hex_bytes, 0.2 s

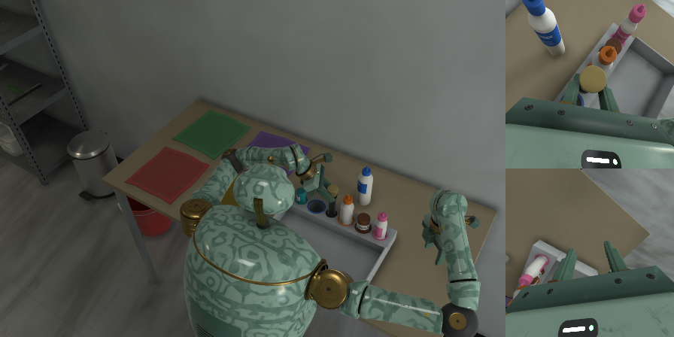R 434 1200 840, 0 100 0, 23 0 -97, 52. L 169 1230 1119, 60 79 -10, -18 2 -98, 32. Base. Camera 1379, -6 70 72, 100 8 0

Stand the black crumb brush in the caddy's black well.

8008008008008008008697DF7FB82B800800800BD8800800800
